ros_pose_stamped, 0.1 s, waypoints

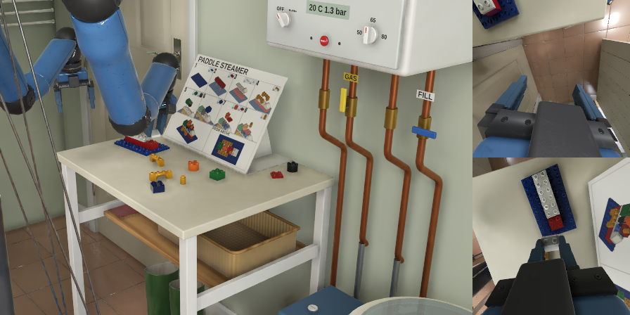R 558 60 79, 7 30 -95, 96 -29 -2, 31. L 536 376 104, 8 1 -100, -81 59 -6, 94. Base. Camera -801 -1161 677, 78 52 -35, 56 -82 2
right_pose: {position: {x: 0.5576, y: 0.0602, z: 0.0787}, orientation: {x: -0.795, y: -0.586, z: -0.118, w: 0.100}}
right_gripper: {position: 0.0307}
left_pose: {position: {x: 0.5359, y: 0.3762, z: 0.1044}, orientation: {x: -0.455, y: 0.890, z: -0.012, w: 0.040}}
left_gripper: {position: 0.0940}
base: {forward: 0.0000, left: 0.0000, turn_left: 0.000}

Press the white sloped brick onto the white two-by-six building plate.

right_pose: {position: {x: 0.5788, y: 0.0777, z: 0.0797}, orientation: {x: -0.765, y: -0.621, z: -0.130, w: 0.110}}
right_gripper: {position: 0.0002}
left_pose: {position: {x: 0.5362, y: 0.3752, z: 0.1052}, orientation: {x: -0.455, y: 0.890, z: -0.013, w: 0.040}}
